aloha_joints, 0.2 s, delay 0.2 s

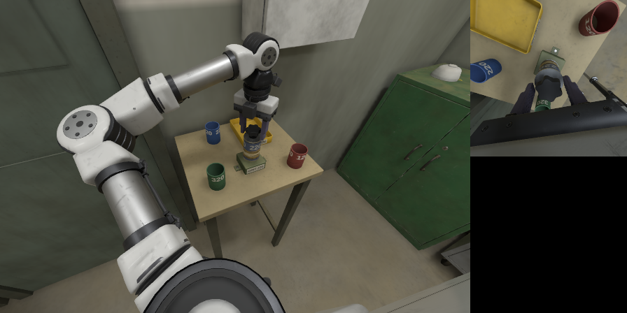R joints -31 105 73 105 71 101 148, 658 -187 150, 1 -1 -100, -72 -69 0, 57. Torso joints 526. Camera 248 -21 499, 67 -18 -72, -26 -97 0
[-0.545, 1.827, 1.275, 1.840, 1.247, 1.770, 2.582, 0.52, 0.526]

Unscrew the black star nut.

[-0.544, 1.825, 1.274, 1.841, 1.250, 1.771, 2.597, 0.15, 0.526]
